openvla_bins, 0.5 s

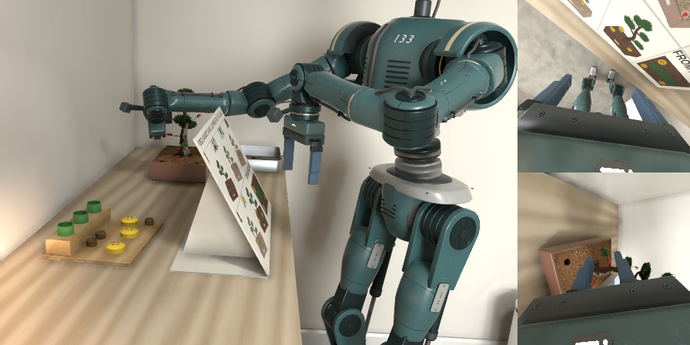R -310 -132 1558, -17 28 95, -13 -96 26, 38. L 93 -2 1152, -5 96 26, -39 -26 88, 110. Base. Camera 1317, 5 -96 -26

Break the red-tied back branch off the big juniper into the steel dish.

127 128 136 128 128 128 89 128 128 128 128 128 128 255 128 128 128
